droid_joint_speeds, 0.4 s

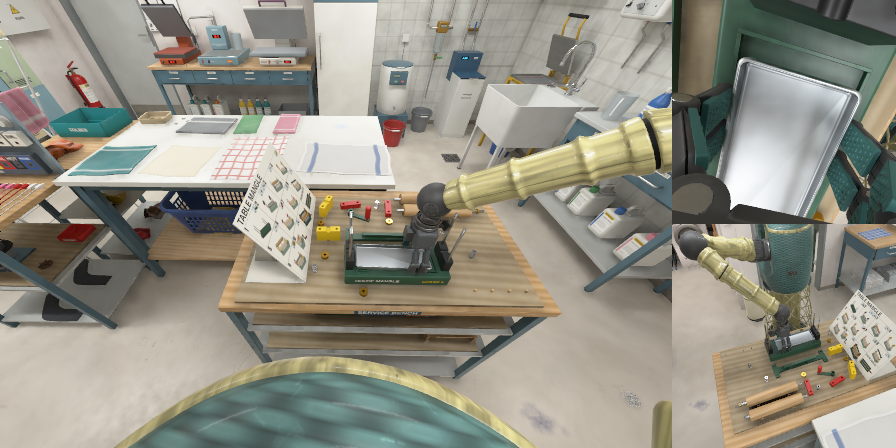R joints 124 32 38 120 -77 -49 -29, 621 -144 76, 0 1 -100, -99 -14 0, 89. Torso joints 663. Base. Camera 130 13 684, 69 12 -71, 18 -98 0

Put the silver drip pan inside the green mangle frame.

[0.01, -0.01, 0.00, 0.02, -0.01, 0.01, 0.02, 0.26, 0.000, 0.000, 0.000, 0.000]
